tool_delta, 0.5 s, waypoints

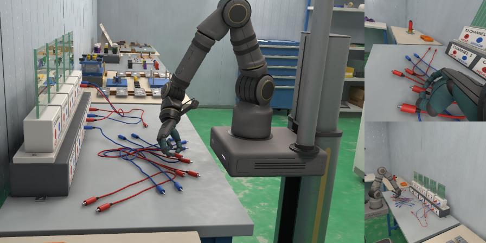R 1 416 1141, 42 85 -30, -66 6 -75, 2, tips 16 30 90, 17 50 92, 6 38 53. Base. Camera 439, 1 26 97, 100 -5 0

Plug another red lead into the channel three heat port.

R472507407496494581498t500510495i500491495m500500500 B500499500
